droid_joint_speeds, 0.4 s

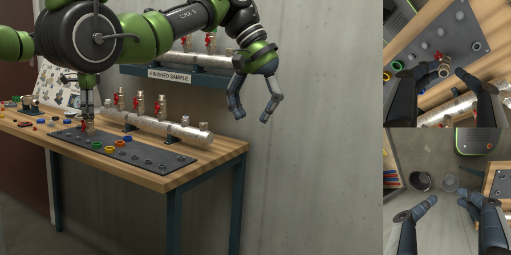R joints 9 -12 120 -39 -95 -111, 379 -334 195, 0 0 -100, -8 100 0, 37, tips 0 -28 146, 12 27 147, -12 27 147. L joints 6 -11 98 -31 -60 -128, 435 306 75, 0 0 -100, 66 75 0, 29, tips 0 23 145, 12 -23 147, -12 -22 146. Torso joints 790. Base. Camera -298 -688 375, 77 58 -28, 61 -79 3

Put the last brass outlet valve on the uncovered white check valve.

[0.00, 0.00, 0.00, 0.00, 0.00, 0.00, 0.71, 0.000, 0.000, 0.000, 0.000, 0.000, 0.000, 0.000, 0.000, 0.000, -0.03, -0.01, 0.02, -0.02, -0.02, 0.03, 0.77, 0.000, 0.000, 0.000, 0.000, 0.000, 0.000, 0.000, 0.000, 0.000, 0.000, 0.000, 0.000, 0.000]
